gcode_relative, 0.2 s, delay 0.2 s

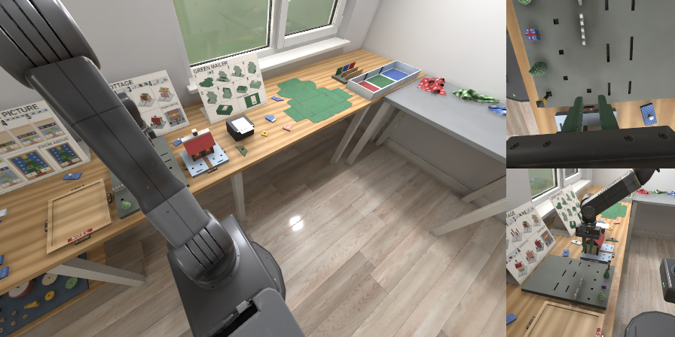R 554 35 138, 0 -1 -100, 100 1 0, 22. Base. Camera -106 -40 706, 51 -33 -80, -54 -84 0

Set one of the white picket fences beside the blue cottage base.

G91 G1 X-2.5 Y38.3 Z-20.9
